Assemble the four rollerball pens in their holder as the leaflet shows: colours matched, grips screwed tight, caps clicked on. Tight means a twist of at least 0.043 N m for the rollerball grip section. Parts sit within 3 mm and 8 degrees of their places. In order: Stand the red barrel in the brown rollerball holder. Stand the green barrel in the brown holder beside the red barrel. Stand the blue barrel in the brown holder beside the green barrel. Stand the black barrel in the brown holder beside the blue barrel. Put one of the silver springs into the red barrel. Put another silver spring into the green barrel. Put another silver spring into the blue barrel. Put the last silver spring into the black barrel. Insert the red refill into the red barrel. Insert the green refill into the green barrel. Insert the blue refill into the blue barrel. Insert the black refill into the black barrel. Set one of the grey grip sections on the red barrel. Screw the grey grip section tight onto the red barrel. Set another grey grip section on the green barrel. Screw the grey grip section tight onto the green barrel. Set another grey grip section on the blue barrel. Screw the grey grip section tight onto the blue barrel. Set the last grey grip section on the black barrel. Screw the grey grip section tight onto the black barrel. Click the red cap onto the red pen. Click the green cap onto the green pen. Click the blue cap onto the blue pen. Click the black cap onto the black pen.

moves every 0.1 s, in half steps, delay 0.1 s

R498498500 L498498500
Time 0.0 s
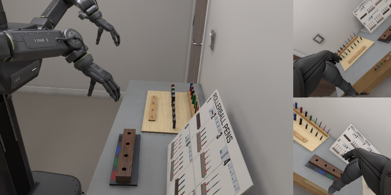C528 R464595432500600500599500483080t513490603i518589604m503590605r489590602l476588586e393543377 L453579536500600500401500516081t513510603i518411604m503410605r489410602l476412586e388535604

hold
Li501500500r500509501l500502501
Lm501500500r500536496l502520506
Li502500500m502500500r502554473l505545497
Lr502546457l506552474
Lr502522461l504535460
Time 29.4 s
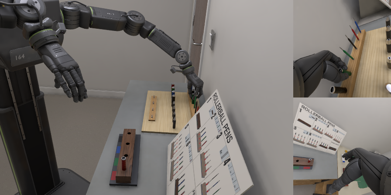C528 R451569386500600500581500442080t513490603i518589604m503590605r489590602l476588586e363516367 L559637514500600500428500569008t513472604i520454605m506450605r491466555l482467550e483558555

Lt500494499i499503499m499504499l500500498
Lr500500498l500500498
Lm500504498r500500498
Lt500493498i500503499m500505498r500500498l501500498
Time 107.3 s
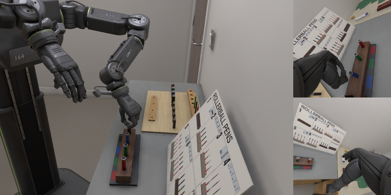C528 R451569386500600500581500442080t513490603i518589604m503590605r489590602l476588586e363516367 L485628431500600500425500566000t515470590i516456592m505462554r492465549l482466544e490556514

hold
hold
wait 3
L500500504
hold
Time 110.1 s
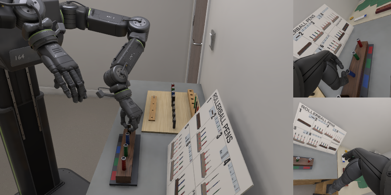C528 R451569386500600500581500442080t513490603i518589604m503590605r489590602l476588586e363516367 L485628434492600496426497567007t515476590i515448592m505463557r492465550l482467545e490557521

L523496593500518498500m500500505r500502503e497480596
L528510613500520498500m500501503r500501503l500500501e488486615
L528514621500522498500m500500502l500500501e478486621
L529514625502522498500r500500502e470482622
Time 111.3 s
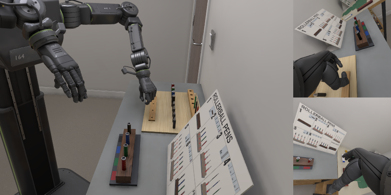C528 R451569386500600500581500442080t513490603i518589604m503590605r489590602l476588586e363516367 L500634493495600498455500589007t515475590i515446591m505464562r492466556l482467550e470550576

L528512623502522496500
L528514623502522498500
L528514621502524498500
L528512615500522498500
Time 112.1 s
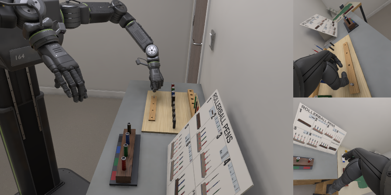C528 R451568386500600500581500442080t513490603i518589604m503590605r489590602l476588586e363516367 L511640533499600499478500598007t515475590i515446591m505464562r492466556l482467550e459550585

L503524516
L500516504
L498508500500500500500
hold
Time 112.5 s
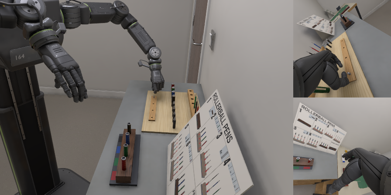C528 R451569386500600500581500442080t513490603i518589604m503590605r489590602l476588586e363516367 L512644536500600500482500598007t515475590i515446591m505464562r492466556l482467550e461550584

hold
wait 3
L496498498
L496498496
hold
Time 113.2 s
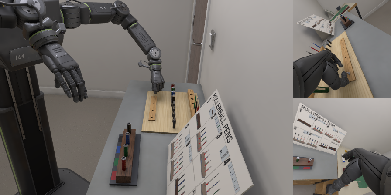C528 R451569386500600500581500442080t513490603i518589604m503590605r489590602l476588586e363516367 L512644536499600500481500598007t515475590i515446591m505464562r492466556l482467550e461550583

hold
hold
L498506500
L500516502
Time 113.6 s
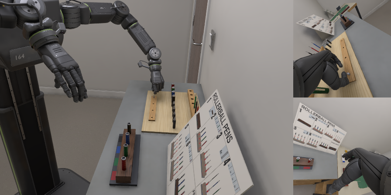C528 R451569386500600500581500442080t513490603i518589604m503590605r489590602l476588586e363516367 L512645536499600500481500598007t515475590i515446591m505464562r492466556l482467550e462550583

L500528502
L502532500
L500530500
L498522500
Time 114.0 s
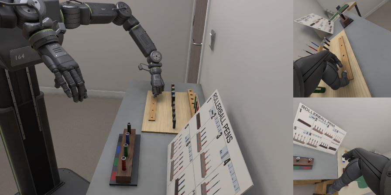C528 R451569386500600500581500442080t513490603i518589604m503590605r489590602l476588586e363516367 L512650536499600500481500598007t515475590i515446591m505464562r492466556l482467550e465552580

hold
hold
hold
L500498500
Lt500498500i500503500
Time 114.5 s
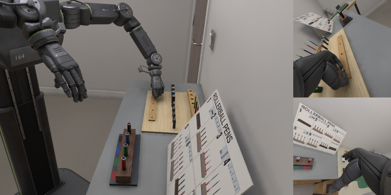C528 R451569386500600500581500442080t513490603i518589604m503590605r489590602l476588586e363516367 L512652536499600500481500598007t515475590i515446591m505464562r492466556l482467550e466552579

Lt500496500i501505500
hold
Lt500497500i501505500
Li500505500
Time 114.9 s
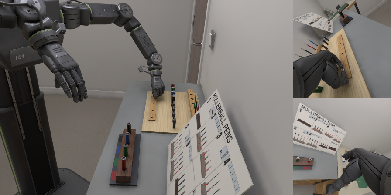C528 R451569386500600500581500442080t513490603i518589604m503590605r489590602l476588586e363516367 L512652536499600500481500598002t515472590i516450592m505464562r492466556l482467550e466552579

Lt500498500i500505500
Lt499497500i500505500
Lt500501500i500501500
Lt500498498i500502498r500500499l500500499
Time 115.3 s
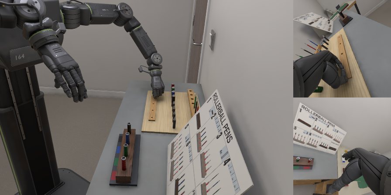C528 R451569386500600500581500442080t513490603i518589604m503590605r489590602l476588586e363516367 L512652536499600500481500598000t514470591i516455592m505464562r492466556l482467550e466552579

Lt501497498i501503497m500500497r500500497l500500498
Ll501500498
Lt501496499i501504499l501500498
Lm500500497r500500498l501500498
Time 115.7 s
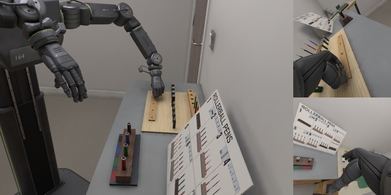C528 R451569386500600500581500442080t513490603i518589604m503590605r489590602l476588586e363516367 L512652536499600500481500598000t515470590i516455591m505463559r492466553l482467548e466552579

Lr500500498l500500498
Li500504498m500500497r500500498l500500498
Lt500496498m500500497r500500498l500500498
L498496500
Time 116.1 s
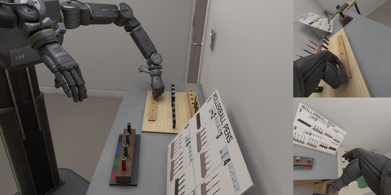C528 R451569386500600500581500442080t513490603i518589604m503590605r489590602l476588586e363516367 L512652536499600500481500598000t515470590i516455592m505463556r492467551l482467546e466552579

L498486498
L496472494
L491460476500496498500m500499499r500499499l500499499
L484454457500492498500
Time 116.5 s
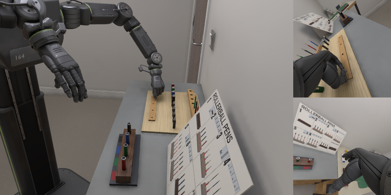C528 R451569386500600500581500442080t513490603i518589604m503590605r489590602l476588586e363516367 L512649535499600500481500598000t514470590i516455592m505463555r492467550l482467545e464551581

L476458427500486500500
L469464407500484500500
L464468392500482500500r499499499
L462470386500482500500
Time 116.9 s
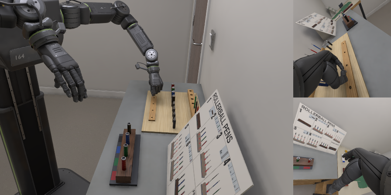C528 R451568386500600500581500442080t513490603i518589604m503590605r489590602l476588586e363516367 L508642523500600501474499596000t514470590i516455592m505462554r492466549l482466544e462550583

L462470384500482500500
L462468382498482500500
L462468384498482498500
L464470384498482498500
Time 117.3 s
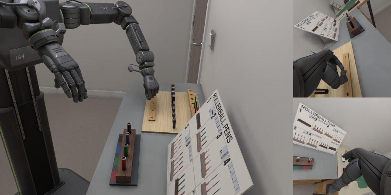C528 R451569386500600500581500442080t513490603i518589604m503590605r489590602l476588586e363516367 L502637503499600501464499593000t514470590i516455592m505462554r491465548l482466544e468551578

L464470384498482498500
L464470384498480500500
L462470384500480500500
L462470386500482500500
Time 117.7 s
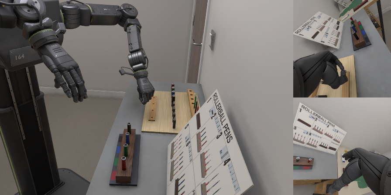C528 R451569386500600500581500442080t513490603i518589604m503590605r489590602l476588586e363516367 L496632482500600501454499589000t514470590i516455592m505462554r491465548l482466544e477554567

L462470386500482498500
L462472388498482498500
L465474396498484498500
L469478407498486500500
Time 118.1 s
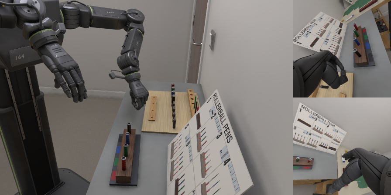C528 R451569386500600500581500442080t513490603i518589604m503590605r489590602l476588586e363516367 L489627462500600501444499583000t514470590i516455592m505462554r491465548l482466544e485558550

L474490425500488500500
L479504443500490500500e516512431
L486514467e508512454
L493516484t502496499r500499500
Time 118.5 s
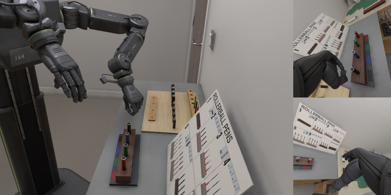C528 R451569386500600500581500442080t513490603i518589604m503590605r489590602l476588586e363516367 L485626449500600501438499579000t514470590i516455592m505462554r491465548l482466544e488560537

L498512498
L498508502
hold
hold
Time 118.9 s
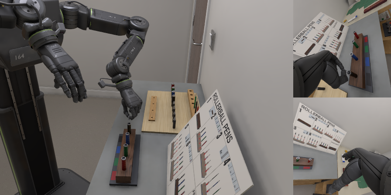C528 R451569386500600500581500442080t513490603i518589604m503590605r489590602l476588586e363516367 L485628448500600500438500578000t516470591i516455592m505462554r491464548l482466544e488562536

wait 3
L500498502
hold
hold
L498500502
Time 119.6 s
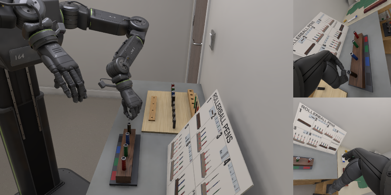C528 R451569386500600500581500442080t513490603i518589604m503590605r489590602l476588586e363516367 L485629448500600500438500578000t516470591i516455592m505462554r491464548l482466544e488562537

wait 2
L498506500496498492500
L498514500491498486500
L498520500491500484500
L498520500
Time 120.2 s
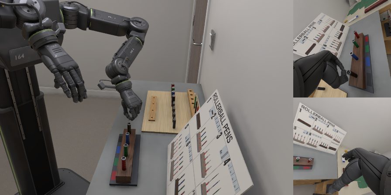C528 R451569386500600500581500442080t513490603i518589604m503590605r489590602l476588586e363516367 L485630447505600497437505578000t516470591i516455592m505462554r491464548l482466544e487564537

L498518500
L498516502
L500510502
hold
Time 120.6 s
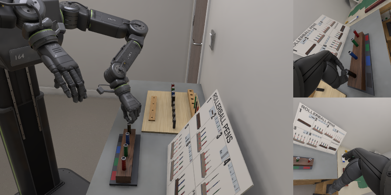C528 R451569386500600500581500442080t513490603i518589604m503590605r489590602l476588586e363516367 L485634447507600496438508578000t516470591i516455592m505462554r491464548l482466544e487566537

hold
hold
Lt500497498i501503498
L498496500t500499499i500501499
Lt500501500i500499500
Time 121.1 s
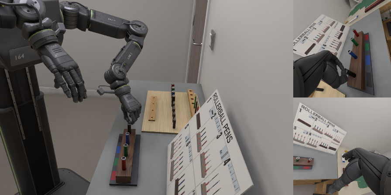C528 R451569386500600500581500442080t513490603i518589604m503590605r489590602l476588586e363516367 L485634447507600496438508578000t516470590i516455592m505462554r491464548l482466544e487566537

L498492500t500501500
L498484502t500502500i500498500
L502472504t500503500i499497500
L512462507t500506501i499492500m500500501r500500501l500500501
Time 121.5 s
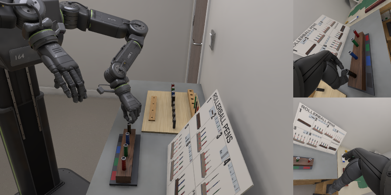C528 R451569386500600500581500442080t513490603i518589604m503590605r489590602l476588586e363516367 L485632448508600496438508578002t515472590i515453592m505462554r491464548l482466544e487565537

L531458514t500505500m500501504l500501503
L555466525500500502500t499502500m500500505r500503503e502462532
L580476536500502502500m500500505r500502503l500500503
L596484543502502504500m500500505r500501502l500500502
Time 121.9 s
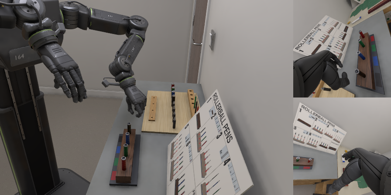C528 R451569386500600500581500442080t513490603i518589604m503590605r489590602l476588586e363516367 L494626451507600496438507578009t515476591i515446592m505463558r491466551l482467547e487559543

L605486547t500499500r500500502
L609486548502502504500r500500502l500500501
L611488548m500500501l501500501
L611488548502502502500r500500502e499472512
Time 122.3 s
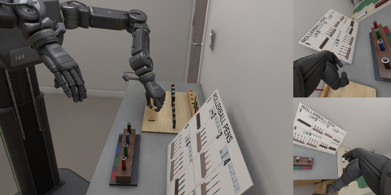C528 R451569386500600500581500442080t513490603i518589604m503590605r489590602l476588586e363516367 L513624459504600498439504579008t515475591i515446592m505463562r491466553l481467549e486555549

L609488548502502502500e502474502
L609486546r500500502l500500501e504480494
L609486546500502502500e505486488
L609488546502502502500
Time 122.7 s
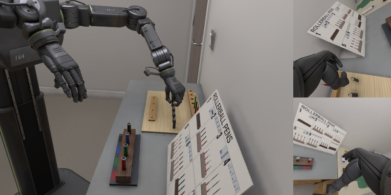C528 R451569386500600500581500442080t513490603i518589604m503590605r489590602l476588586e363516367 L533622467502600498440503580008t515475591i515446592m505463562r492467555l482467550e486551549

L607488547502502502500l500501500
L598488543502502502500
L586492538
L566506531
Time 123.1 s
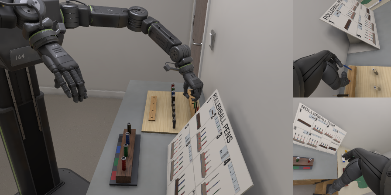C528 R451569386500600500581500442080t513490603i518589604m503590605r489590602l476588586e363516367 L551620475500600499441501581008t515475591i515446592m505463562r492467556l482467550e488552544

L545518522502500500500
L525524513
L508520506
L500512500500500500500
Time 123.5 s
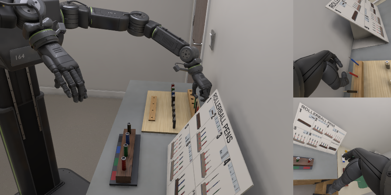C528 R451569386500600500581500442080t513490603i518589604m503590605r489590602l476588586e363516367 L558624478500600500441500581008t515475591i515446592m505463562r492467556l482468550e488556540

L498506500
hold
L496500500
hold
hold
